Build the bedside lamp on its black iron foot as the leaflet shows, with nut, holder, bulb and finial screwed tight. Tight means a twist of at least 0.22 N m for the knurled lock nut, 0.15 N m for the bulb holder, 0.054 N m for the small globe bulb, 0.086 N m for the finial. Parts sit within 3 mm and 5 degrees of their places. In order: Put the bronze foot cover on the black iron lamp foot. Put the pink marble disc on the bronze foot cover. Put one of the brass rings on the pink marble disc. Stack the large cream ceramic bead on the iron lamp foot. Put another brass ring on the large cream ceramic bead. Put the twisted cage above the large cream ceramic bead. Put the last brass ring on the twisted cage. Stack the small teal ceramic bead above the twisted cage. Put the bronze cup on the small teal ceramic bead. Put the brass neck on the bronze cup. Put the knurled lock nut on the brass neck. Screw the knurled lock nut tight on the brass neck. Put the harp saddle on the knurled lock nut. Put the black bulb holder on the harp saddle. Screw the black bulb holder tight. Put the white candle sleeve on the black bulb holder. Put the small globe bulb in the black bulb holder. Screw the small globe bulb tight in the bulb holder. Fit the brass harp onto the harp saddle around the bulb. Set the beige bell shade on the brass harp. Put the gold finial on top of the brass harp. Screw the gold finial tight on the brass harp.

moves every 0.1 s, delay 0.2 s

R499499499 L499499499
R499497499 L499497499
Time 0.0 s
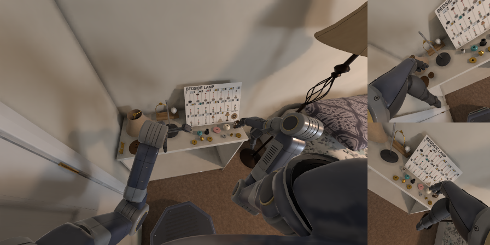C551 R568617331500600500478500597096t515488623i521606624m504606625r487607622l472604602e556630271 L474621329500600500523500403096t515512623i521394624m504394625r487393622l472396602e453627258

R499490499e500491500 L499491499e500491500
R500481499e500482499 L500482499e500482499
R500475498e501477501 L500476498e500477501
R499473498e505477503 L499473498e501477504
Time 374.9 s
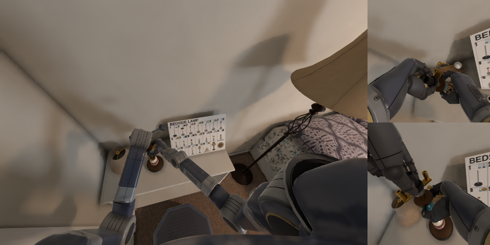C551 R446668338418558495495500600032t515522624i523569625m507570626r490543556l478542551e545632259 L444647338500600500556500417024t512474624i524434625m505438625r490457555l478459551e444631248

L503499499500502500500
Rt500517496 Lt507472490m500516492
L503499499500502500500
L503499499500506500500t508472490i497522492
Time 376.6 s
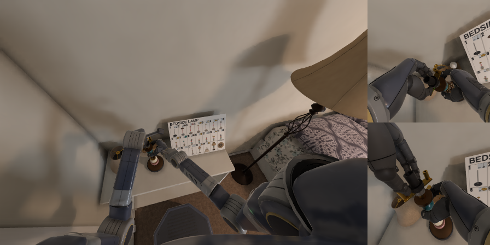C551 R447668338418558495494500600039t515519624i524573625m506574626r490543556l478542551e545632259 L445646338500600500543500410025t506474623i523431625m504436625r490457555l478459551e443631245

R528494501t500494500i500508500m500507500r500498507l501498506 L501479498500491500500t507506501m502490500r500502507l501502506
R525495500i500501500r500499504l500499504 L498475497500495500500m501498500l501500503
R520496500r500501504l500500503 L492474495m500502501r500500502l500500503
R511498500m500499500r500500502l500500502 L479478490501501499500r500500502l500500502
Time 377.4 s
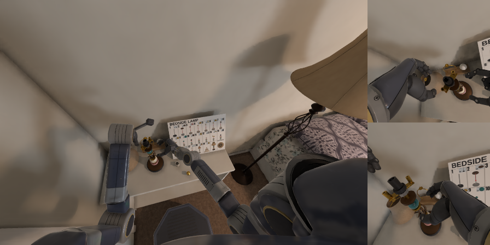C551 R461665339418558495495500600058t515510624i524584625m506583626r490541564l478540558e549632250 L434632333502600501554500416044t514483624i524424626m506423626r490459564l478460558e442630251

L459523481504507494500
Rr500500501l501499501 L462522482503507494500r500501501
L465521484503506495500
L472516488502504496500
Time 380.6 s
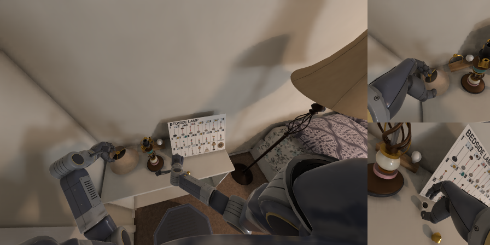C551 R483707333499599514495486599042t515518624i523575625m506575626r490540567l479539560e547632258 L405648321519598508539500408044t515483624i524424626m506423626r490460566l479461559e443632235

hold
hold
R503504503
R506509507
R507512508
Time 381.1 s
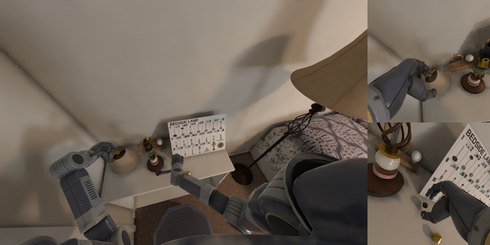C551 R483708333499599514495486599042t515518624i523575625m506575626r490540567l479539560e547632258 L405648321519598508539500408044t515483624i524424626m506423626r490460566l479461559e443632235

R506514505
R503514503
R501513501
R501508499
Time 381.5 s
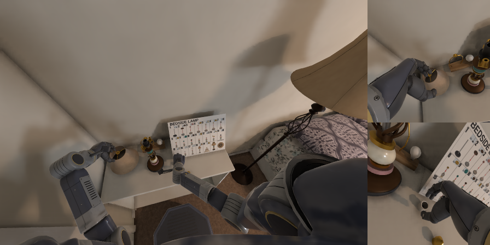C551 R486712336499599514495486599042t515518624i523575625m506575626r490540567l479539560e545632260 L405648321519598508539500408044t515483624i524424626m506423626r490460566l479461559e443632235

R500503499
R500500499
hold
R501500499
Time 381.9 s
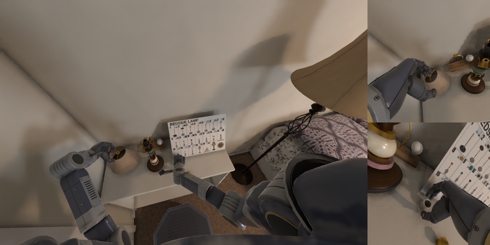C551 R486717337499599514495486599042t515518624i523575625m506575626r490540567l479539560e544632262 L405648321519598508539500408044t515483624i524424626m506423626r490460566l479461559e443632235

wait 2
Rt500504500i500497500m500495500
Rt500505500i500496500
Rt500505500m500494500
Rt500504500i500496500m500494500
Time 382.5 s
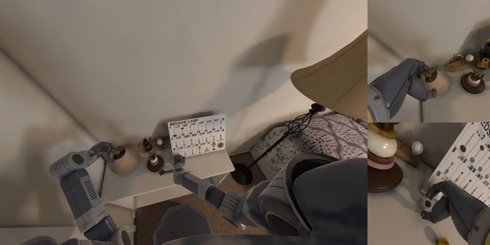C551 R486717337499599514495486599038t515520624i523574625m506573626r490540567l479539560e544632262 L405648321519598508539500408044t515483624i524424626m506423626r490460566l479461559e443632235

Rt500504500i500496500m500494500
Rt500504500i500496500m500494500
Rt500504500i500496500m500494500
Rt500499500i500496500m500499499
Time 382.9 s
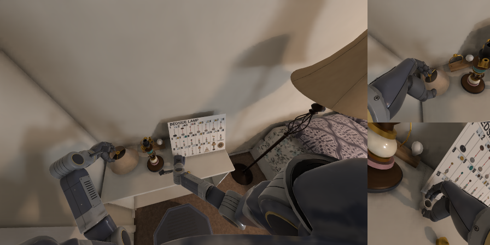C551 R486717337499599514495486599027t515525624i523569625m506566626r490540567l479539560e544632262 L405648321519598508539500408044t515483624i524424626m506423626r490460566l479461559e443632235

Ri500496500m500500499
Ri500496500
Ri500496500
Rt500506499i500500499m500498499r500500499l500500499
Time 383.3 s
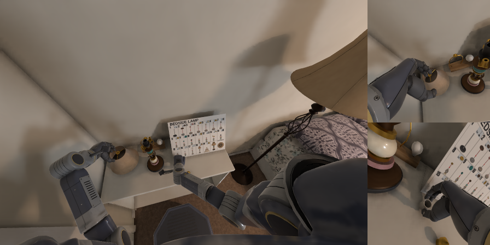C551 R486717337499599514495486599026t515524625i524565625m506565625r490540567l479539560e544632262 L405648321519598508539500408044t515483624i524424626m506423626r490460566l479461559e443632235

Rt501511498i500499499m500496499r500500497l501500497
Rt501509498m500497499
R500499499i499497500m500496499r500500497
R500494499t500507498i499496499r500500497l501500497
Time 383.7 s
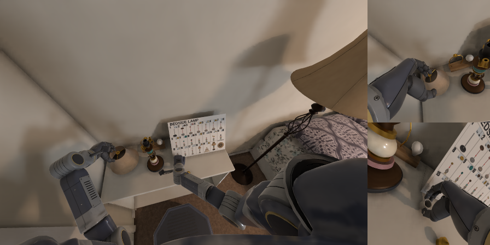C551 R486717337499599514495486599024t515525624i524565625m506564625r490540566l479539559e544632262 L405648321519598508539500408044t515483624i524424626m506423626r490460566l479461559e443632235

R501487500t500507499r500500497
R501478500r500500497
R500471500500499500500r500500497l500500498
R497464505500496500500
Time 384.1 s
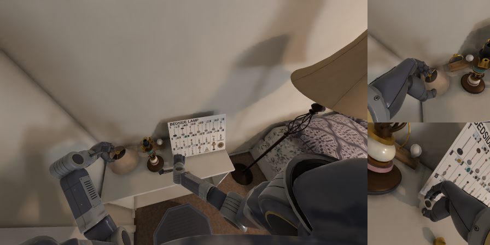C551 R486714337499599514495486599023t515526624i523565625m506564625r490540562l479539555e545632261 L405648321519598508539500408044t515483624i524424626m506423626r490460566l479461559e443632235

R495458509500492500500t500508498r500501497l500501498
R493454512500490500500
R493454513500489500500l500501499
R492454514500488500500r499501499l500501499
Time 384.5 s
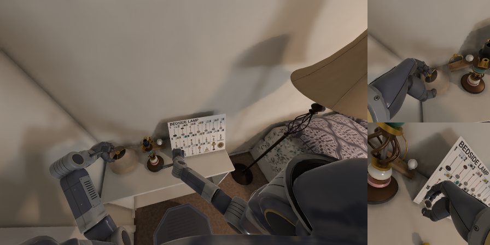C551 R484696340498599514487486598023t515526624i523564625m506564625r491540558l479540553e547632256 L405648321519598508539500408044t515483624i524424626m506423626r490460566l479461559e443632235

R491454514500488500500
R490453513500487500500
R489453512500487500500r500502499l500501499
R487454509500487500500
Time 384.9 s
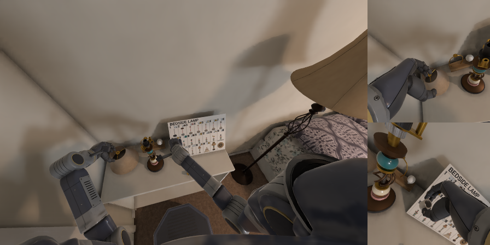C551 R481679345496599513472486595023t515526624i523564625m506564625r490541557l479541552e546632258 L405648321519598508539500408044t515483624i524424626m506423626r490460566l479461559e443632235

R484455507500487500500
R480456503500487500500
R476457499500487500500
R472460495500487500500
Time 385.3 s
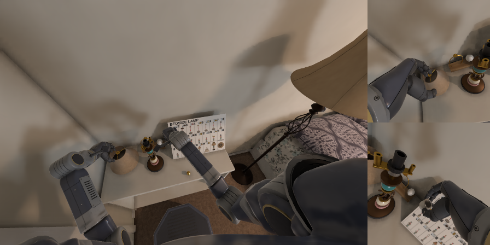C551 R474658350493599512454486588023t515526624i523564625m506564625r490543556l478542551e542632266 L405648321519598508539500408044t515483624i524424626m506423626r490460566l479461559e443632235

R469463491500487500500
R468468487500488500500
R468473485500489500500
R473480486500491500500
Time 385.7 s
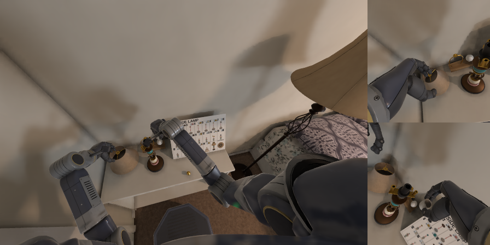C551 R460639347491599510435486575023t515526624i523564625m506564625r490543556l478542551e536629277 L405648321519598508539500408044t515483624i524424626m506423626r490460566l479461559e443632235

R480487488500494500500
R490493493500497501500
R497497497
hold
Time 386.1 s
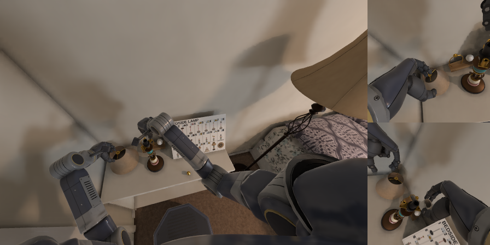C551 R450632342490599509427487567023t515526624i523564625m506564625r490543556l478542551e530625284 L405648321519598508539500408044t515483624i524424626m506423626r490460566l479461559e444632235

hold
hold
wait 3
R502499499
hold
